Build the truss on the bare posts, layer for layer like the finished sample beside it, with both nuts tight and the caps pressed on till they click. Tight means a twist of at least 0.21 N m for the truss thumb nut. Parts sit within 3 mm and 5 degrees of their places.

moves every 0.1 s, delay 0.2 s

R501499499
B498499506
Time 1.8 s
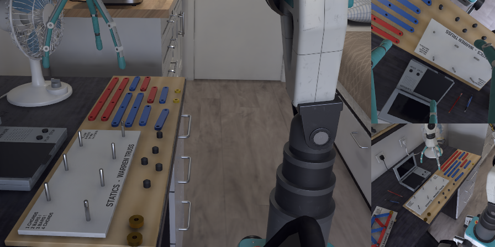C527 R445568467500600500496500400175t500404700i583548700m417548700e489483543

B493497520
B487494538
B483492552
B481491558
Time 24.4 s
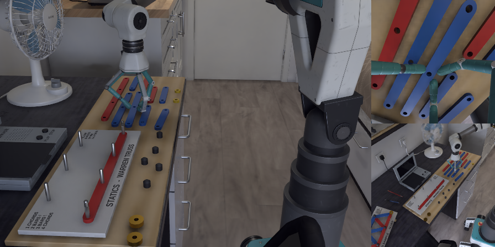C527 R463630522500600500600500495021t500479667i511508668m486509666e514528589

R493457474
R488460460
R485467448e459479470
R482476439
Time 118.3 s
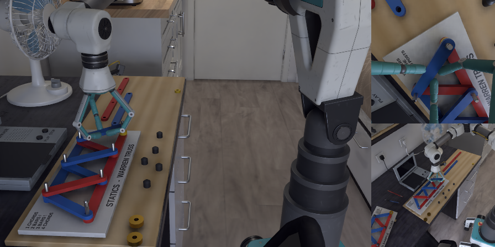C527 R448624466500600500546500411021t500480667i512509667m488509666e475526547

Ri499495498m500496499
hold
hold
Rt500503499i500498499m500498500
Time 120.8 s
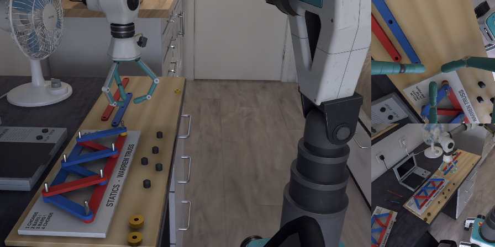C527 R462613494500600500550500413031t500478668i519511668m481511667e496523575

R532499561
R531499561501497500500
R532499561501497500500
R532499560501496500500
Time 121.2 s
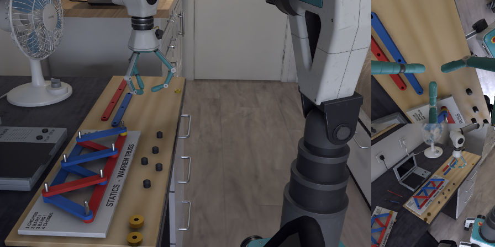C527 R472613515499600499553500416031t500478668i519511668m481511667e518528591

R531500559501497499500
R530502556501497499500
R527506552501497499500
R524511546501497500500
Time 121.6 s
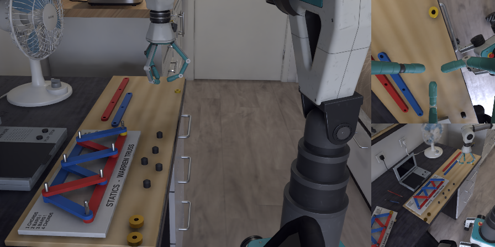C527 R482613536499600499557500418031t500478668i519511668m481511667e545534600

R520516537
R515521527501498500500
R510522517
R505521509e510513499
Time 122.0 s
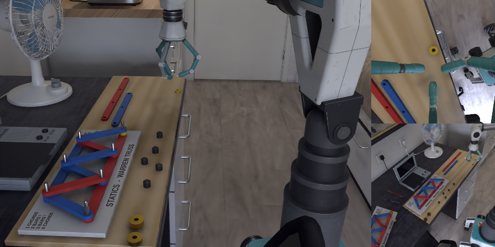C527 R491616553500600500559500420031t500478668i519511668m481511667e565537602

R503515503e506513499
R501508500e504511499
R501502499
hold
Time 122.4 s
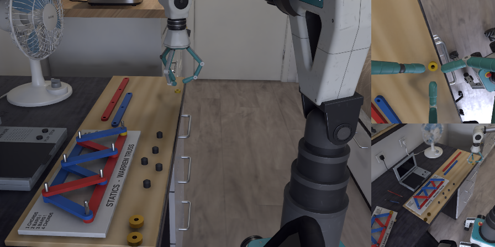C527 R493624558500600500560500420031t500478668i519511668m481511667e570539601

hold
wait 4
R500498499
hold
hold
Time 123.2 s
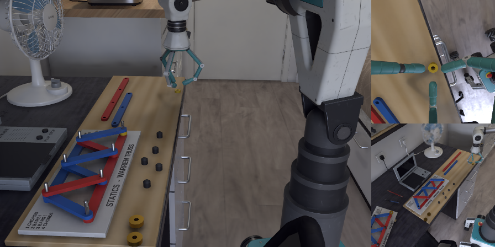C527 R493624558500600500560500420031t500478668i519511668m481511667e570540601

hold
R501504499t500503500i498498500m502499500
R501510499t500502499i497498499m503499499
R501513499t500502500i498499500m502499500
R501513499t500502499i498499499m502499499
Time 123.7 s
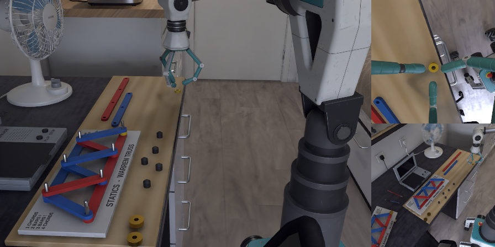C527 R493625558500600500560500420030t500479668i519511668m481511667e569540601

R501510499t500500501i500500501m500500501
R501508499
R501506499
R501505499
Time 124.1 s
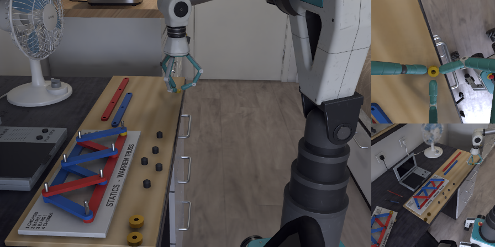C527 R493629558500600500560500420025t500481667i516509667m484509667e568539601

hold
hold
Ri500500499
hold
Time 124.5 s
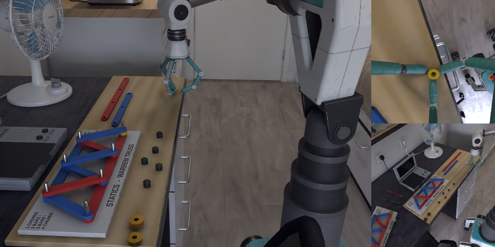C527 R493631558500600500560500420026t500481667i517510668m483510668e568539601

hold
Rt500505500i496498500m505497500
hold
Ri496498500
Rt500504501i496497500m505497500
Rt500501500i499499499m502499499
Rt500503498i496498497m504497497
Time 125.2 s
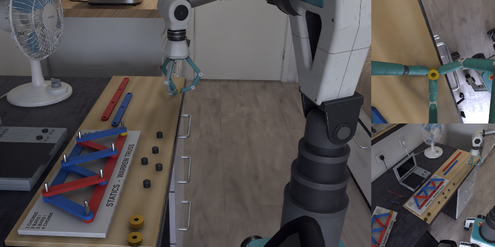C527 R492631558500600500560500420017t500485667i513508668m487507668e568539601

Rt500504497i494497496m505497496
hold
R502495500i495497498
R502488500
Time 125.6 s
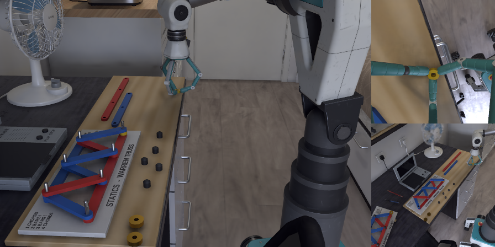C527 R493631558500600500560500420015t500486666i512507667m488506667e568539601

R501478497e507503499
R499468493e503504500
R497462484500499500500
R494459472500498500500
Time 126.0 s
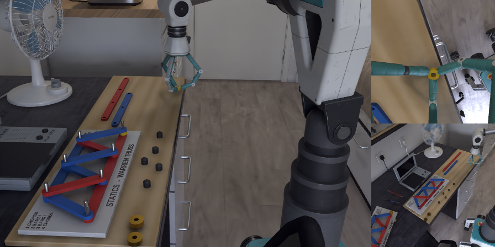C527 R493627557500600500560500420015t500486666i512507667m488506667e569539601

R491462459500497500500
R489469447500497500500
R488479439500497500500
R486487434500497500500
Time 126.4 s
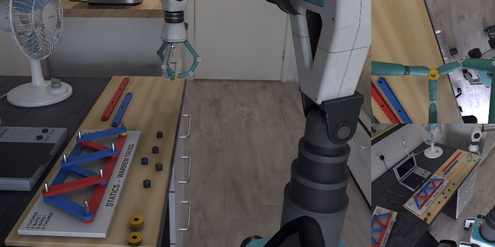C527 R490615548500600500562500422015t500486666i512507667m488506667e563539602

R486493432499497499500
R485496432499497500500
R486498431499497500500e423480473
R486499431500497500500t500503499m505499498
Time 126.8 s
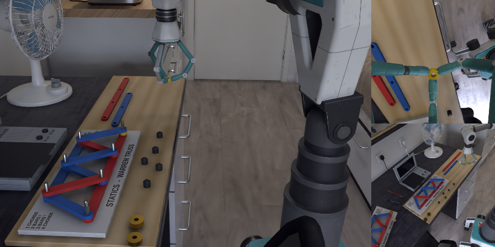C527 R486610526500600501565500424015t500486666i512507667m488506667e539532599

R486499432500497500500
R486498432499497500500
R486498432499497500500
R486499432499497500500e442490448
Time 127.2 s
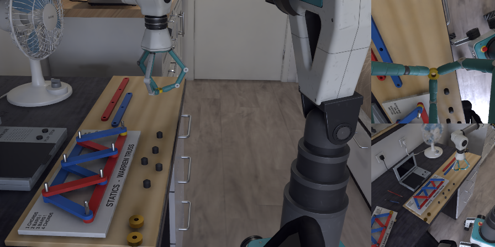C527 R480610503500600501567501426015t500486666i513507667m489507667e512525587

R486499432499497500500e447490444
R486499432499497501500e453492443
R486499432499497501500e457496439
R486499432e462498439
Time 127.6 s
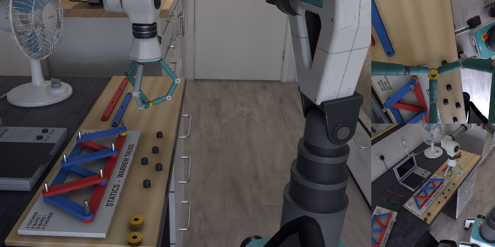C527 R475610480501600501570500429015t500486666i513507667m489507667e490521568

R485499432500497500500e466500437
R485498432499497500500e472501438
R486499432499497500500e476503437
R486499432499497501500e481503439
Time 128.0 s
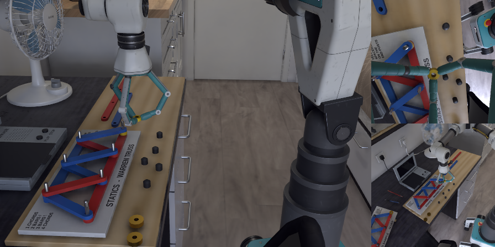C527 R470610457500600501572500431015t500486666i513507667m489507667e476519546

R486499432499497501500e484505437
R486499432499497501500e488506437
R486499433499497501500e492506438
R485499433499497501500
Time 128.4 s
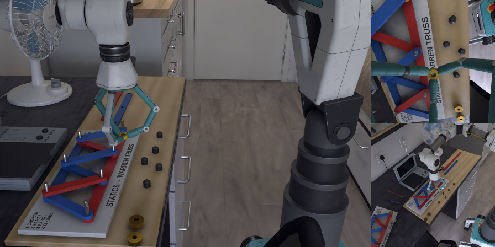C527 R465610434501600501575500433015t500486666i513507667m489507667e468519523

R486498434499497501500
R487499436
R487499441500498501500
R489500447500498501500
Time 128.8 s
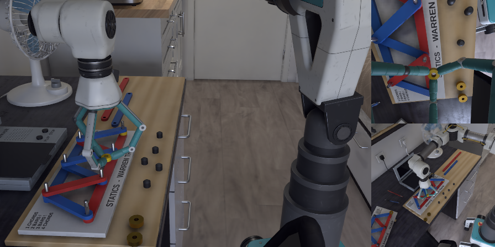C527 R460610412501600500577500436015t500486666i513507667m489507667e467521501

R491501454
R493504461499498501500
R494507471
R497511482
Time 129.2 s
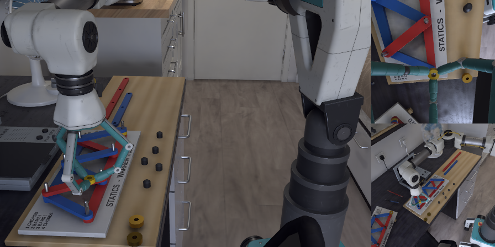C527 R456611394500600501578500438015t500486666i513507667m489507667e469524482

R498511491
R500507496
hold
hold
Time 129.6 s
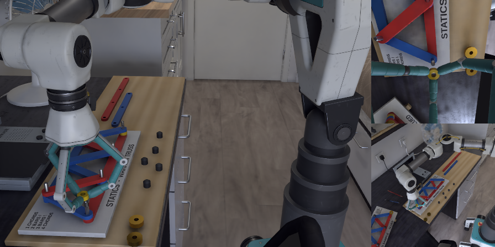C527 R455614388500600500579500438015t500486666i513507667m489507667e471527475

hold
hold
hold
R502500500
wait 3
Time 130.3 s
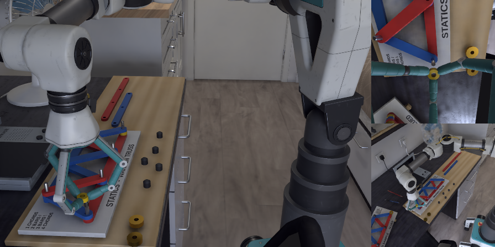C527 R455615388500600500579500438015t500486666i513507667m489507667e471528475

R501500502
R501501505
R501502507i494497497
R502502508
R502503505
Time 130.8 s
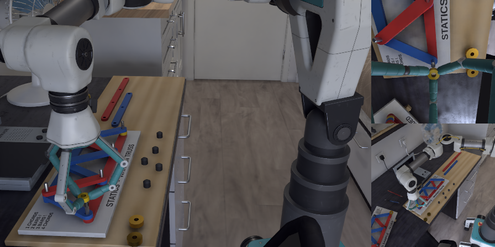C527 R455615389500600500579500438015t500486666i513507667m489507667e471528475

R502504502
R501504500
R501504500
R501504500
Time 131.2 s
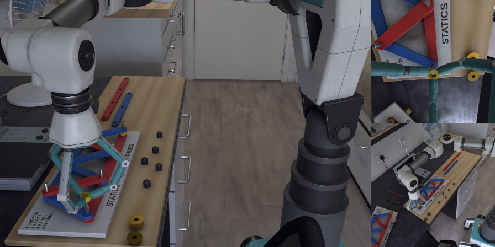C527 R455617391500600500579500438015t500486666i513507667m489507667e470528477

R501504500
hold
hold
hold
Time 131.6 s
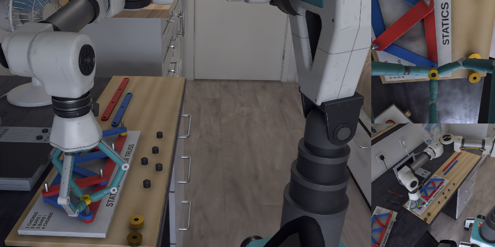C527 R455618391500600500579500438015t500486666i513507667m489507667e470529477

hold
R501504499
R501509499
R501513499
R501513499
R501511499
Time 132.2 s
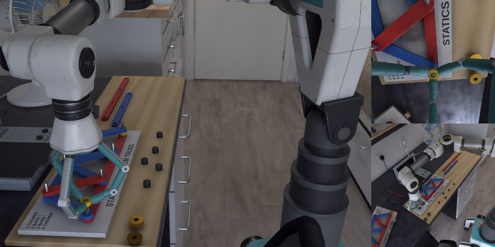C527 R455620391500600500579500438015t500486666i513507667m489507667e470530477

R502507500
R502504500
hold
hold
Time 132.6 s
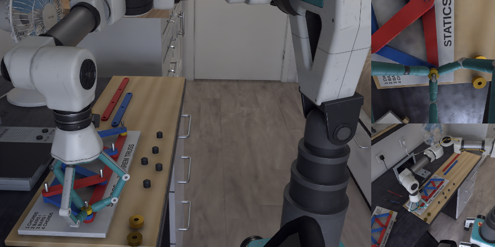C527 R455624391500600500579500438015t500486666i513507667m489507667e470532477

hold
Rt500502499i496498497m504498498
Rt500501499i498499499m501499499
Rt500499500i501500500m499500500
Ri501501500m499501500
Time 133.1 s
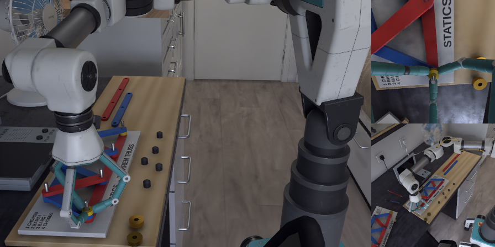C527 R455624391500600500579500438015t500486666i512507667m489507667e470532477

Rt500498500i502501500m499501500
Rt500497500i502501500m498502500
Rt500493500i505502500m494504500
Rt500493501
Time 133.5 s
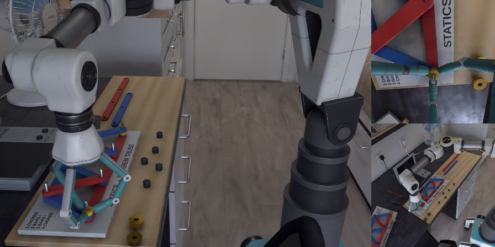C527 R455624391500600500579500438018t500485666i514509667m487507667e470532477

Rt500494501m496502500
Rt500496502
R501498499
R501491499
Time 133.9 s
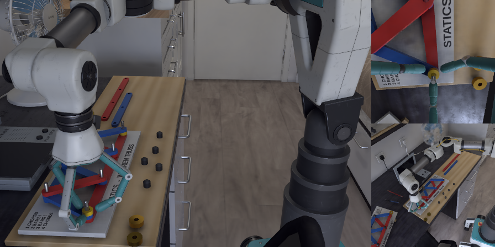C527 R455624391500600500579500438031t500477666i519511667m481511668e470532477

R500483500
R501471501t500501500
R501464506500499500500t500502500
R500468523500497500500
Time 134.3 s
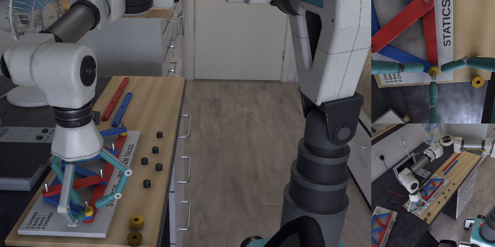C527 R455621391500600500579500438033t500475668i519511667m481511668e470531477

R499479543500495500500
R497489560500494500500
R497495568500493499500
R497498570501492499500
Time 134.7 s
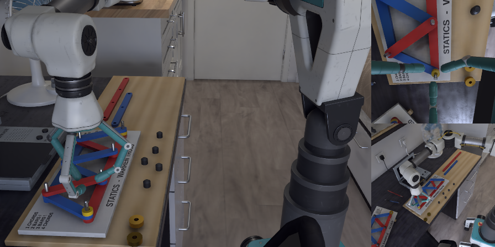C527 R454612400499600500581500441032t500477668i519511667m481511668e468525485

R497499571501492499500e500496565
R498499571501492500500e504496565
R498499571501492500500e508497565
R498499571501492500500e512499565
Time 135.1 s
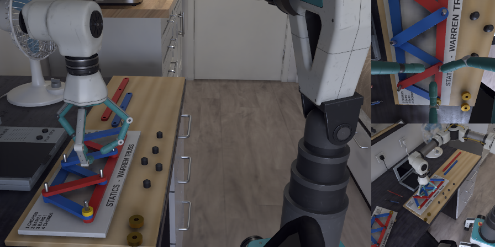C527 R453611424500600499586500449032t500477668i519511667m481511668e466523508

R497499570501492500500e516499564
R497499570501492499500e520500564
R497499570501492499500e524501563
R497499570501492500500e527502560
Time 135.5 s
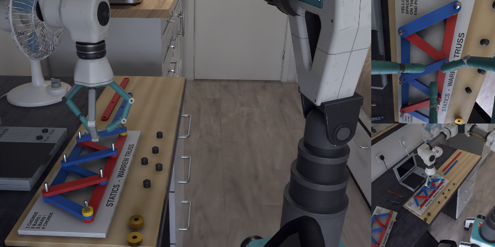C527 R451611448499600500590501457032t500477668i519511667m481511668e470522531

R498499570500492500500e531503559
R498499571500492500500
R497499571501492500500
R497499571501492500500
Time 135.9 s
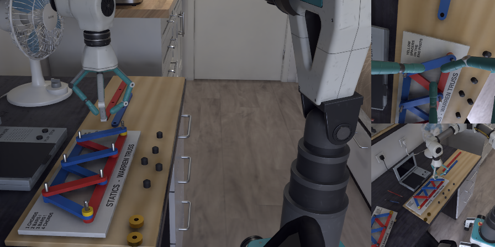C527 R450611472500600499594500466032t500477668i519511667m481511668e478522552

R498499570501492500500
R497498570501493500500
R497498570501493500500e543503540
R497499570501492500500
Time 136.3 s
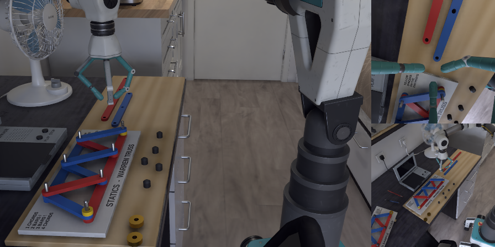C527 R448611496500600499597500475032t500477668i519511667m481511668e491524570

R497500570501492500500
R497502568500492500500
R497505565500493500500
R498510558501493500500
